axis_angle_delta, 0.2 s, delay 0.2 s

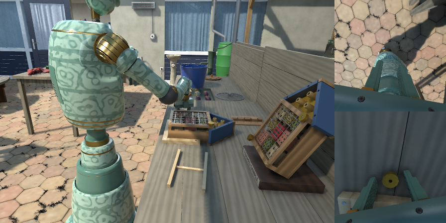R 502 -74 16, 0 -1 -100, 97 -24 0, 52. L 343 330 161, 0 -1 -100, 54 -84 1, 29. Base. Camera -208 -1124 514, 47 82 -34, 87 -49 1

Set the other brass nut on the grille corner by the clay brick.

right position: -0.1 0.0 0.1; gripper: 1.9
left position: 0.0 0.0 0.0
base: 0.0 0.0 0.0
